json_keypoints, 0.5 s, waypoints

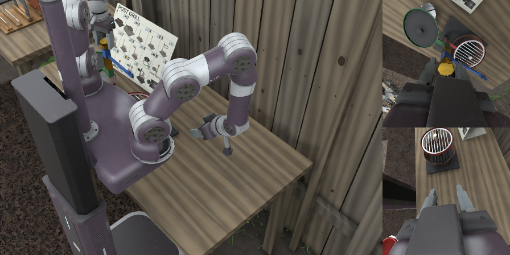R 302 -139 279, 0 73 -68, 100 -1 -1, 50. L 276 388 376, 1 1 -100, 35 -94 -1, 50. Base. Camera -441 -925 1427, 46 51 -73, 74 -67 0
{"right": {"points": [302.3, -226.3, 360.6, 267.6, -138.4, 278.9, 337.3, -139.1, 278.3]}, "left": {"points": [275.0, 386.5, 496.4, 288.3, 354.9, 376.2, 263.7, 420.2, 376.6]}, "base": [0.0, 0.0, 0.000]}

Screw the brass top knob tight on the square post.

{"right": {"points": [302.3, -226.2, 360.6, 267.6, -138.2, 278.9, 337.4, -138.9, 278.3]}, "left": {"points": [277.1, 386.1, 496.5, 309.7, 382.0, 375.9, 240.9, 393.3, 377.1]}}
